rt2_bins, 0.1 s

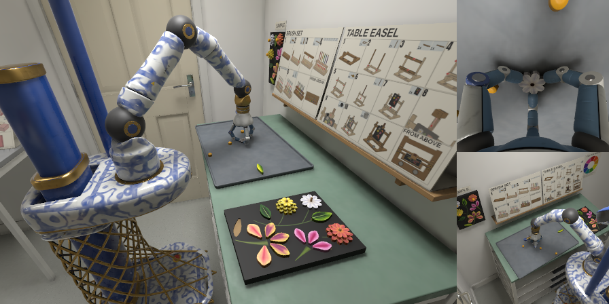R 486 229 5, 0 0 -100, 88 -47 -1, 38, tips 0 -26 132, 24 13 132, -23 14 132. Base. Camera 260 -673 470, 14 86 -49, 98 -20 -6

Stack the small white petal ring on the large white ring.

0 128 128 128 128 128 128 217 128 130 127 125 127 126 131 127 126 128 128 128
